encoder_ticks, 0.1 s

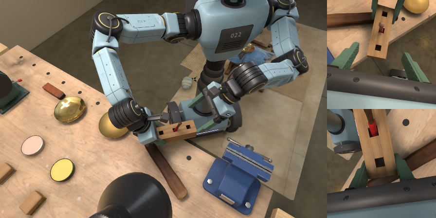R joints -38 121 25 86 -39 73 -88, 441 -399 83, 0 42 -91, 100 2 0, 50. L joints 83 -18 -57 62 -103 77 -16, 434 -268 151, 1 -66 -75, -100 -2 0, 89. Torso joints 190. Camera 731 -418 714, -53 7 -84, 20 98 -4
1617,3426,2333,3030,1609,2883,1044,50,2990,1849,1397,2753,876,2924,1868,89,190

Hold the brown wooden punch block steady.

1617,3425,2334,3029,1611,2885,1043,40,2973,1845,1385,2747,868,2904,1858,80,190
